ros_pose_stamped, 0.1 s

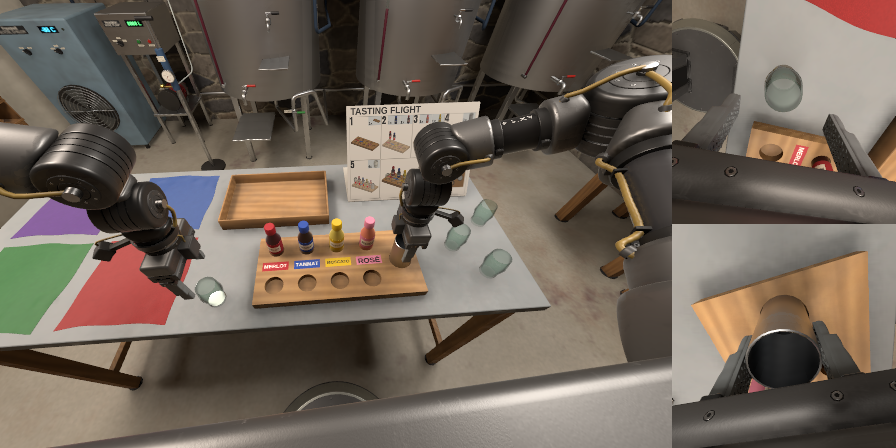R 464 -227 83, 0 0 -100, -100 9 0, 57. L 415 266 140, 0 0 -100, 100 0 0, 85. Base. Camera 126 -9 618, 63 -7 -77, -12 -99 0
right_pose: {position: {x: 0.4643, y: -0.2273, z: 0.0828}, orientation: {x: -0.675, y: 0.737, z: 0.000, w: 0.000}}
right_gripper: {position: 0.0569}
left_pose: {position: {x: 0.4148, y: 0.2656, z: 0.1404}, orientation: {x: 0.707, y: 0.708, z: 0.001, w: 0.001}}
left_gripper: {position: 0.0849}
base: {forward: 0.0000, left: 0.0000, turn_left: 0.000}

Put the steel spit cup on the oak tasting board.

right_pose: {position: {x: 0.4645, y: -0.2273, z: 0.0826}, orientation: {x: -0.675, y: 0.737, z: 0.000, w: 0.000}}
right_gripper: {position: 0.0799}
left_pose: {position: {x: 0.4150, y: 0.2656, z: 0.1403}, orientation: {x: 0.707, y: 0.708, z: 0.001, w: 0.001}}
